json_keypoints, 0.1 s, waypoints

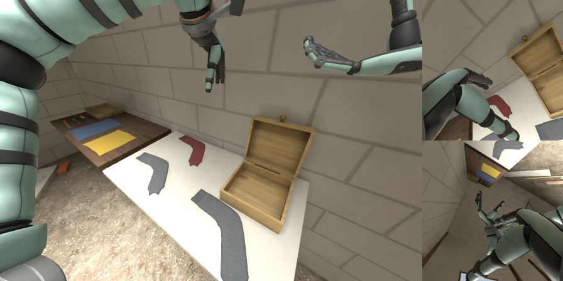R 420 -69 1480, 43 60 68, -9 77 -63, 81, tips 13 -10 103, 18 89 104, 3 90 105. L 468 141 1377, 0 0 -100, -100 0 0, 81, tips 13 10 103, 18 -89 104, 3 -90 105. Base. Head 19 29. Camera 118 29 1447, 79 29 -54, 33 -95 -2
{"right": {"points": [368.6, -140.7, 1398.3, 424.5, -107.8, 1511.1, 415.6, -30.0, 1447.9], "thumb": [12.7, -10.4, 103.3], "index": [17.8, 89.0, 104.3], "middle": [3.4, 89.7, 105.3]}, "left": {"points": [468.2, 140.8, 1496.9, 418.1, 140.7, 1376.9, 518.7, 140.8, 1377.0], "thumb": [12.7, 10.3, 103.3], "index": [17.8, -89.0, 104.3], "middle": [3.5, -89.5, 105.2]}, "base": [0.0, 0.0, 0.000], "head": [0.332, 0.504]}

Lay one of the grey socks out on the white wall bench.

{"right": {"points": [362.5, -141.3, 1394.9, 457.9, -135.4, 1483.2, 434.8, -45.3, 1444.8], "thumb": [12.6, -10.3, 103.3]}, "left": {"points": [467.9, 141.0, 1496.4, 417.5, 140.9, 1376.5, 518.1, 141.0, 1376.4]}}
